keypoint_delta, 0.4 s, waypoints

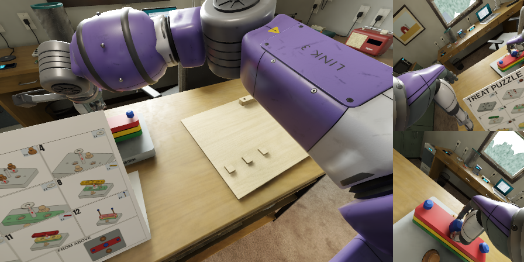R -290 322 357, 0 100 1, -49 0 87, 16, tips 16 26 124, 18 67 126, 7 45 62, -10 43 55. L -512 93 44, 0 100 0, 46 0 -89, 96, tips 15 12 123, 21 -106 124, 4 -106 125, -13 -107 122. Base. Head -27 45. Camera 441, 0 71 70, 100 0 0

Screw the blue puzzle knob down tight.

R500499500504501495499501503t499497500i500503500m500500500r500500500 L500500500 B500500500
